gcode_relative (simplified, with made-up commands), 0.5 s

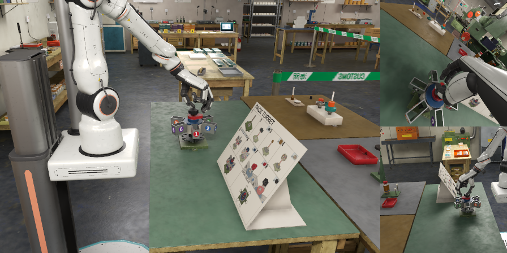R 442 260 1033, 2 1 -100, 100 -1 2, 24, tips 39 59 167, 34 105 178, 9 105 178, -14 57 94, -30 55 85. Base. Camera 268 -1055 1489, 11 92 -38, 99 -11 1

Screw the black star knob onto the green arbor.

G91 G1 X-10.6 Y-12.2 Z-0.6 A-0.1 B0.7 C1.0 S59.5
M100 (thumb) 18.8 11.7 4.0
M100 (base) -0.9 -0.6 0.0
